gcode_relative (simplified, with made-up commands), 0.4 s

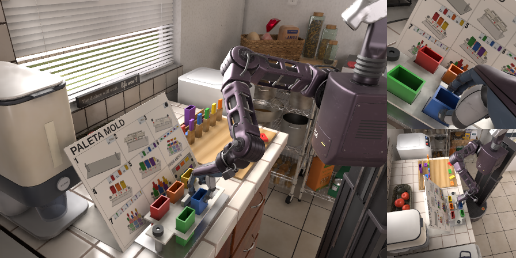R 458 126 99, 10 16 -98, 87 -50 1, 21, tips 13 23 104, 19 57 105, 5 57 105, -8 36 47, -18 35 43. Base. Camera 473 739 643, 2 -88 -48, -100 -4 3

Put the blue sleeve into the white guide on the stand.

G91 G1 X0.2 Y-0.2 Z-8.0 A0.0 B0.0 C0.0 S6.6
M100 (thumb) -1.5 -14.3 5.1
M100 (index) 1.2 7.7 2.0
M100 (middle) 0.4 7.5 2.5
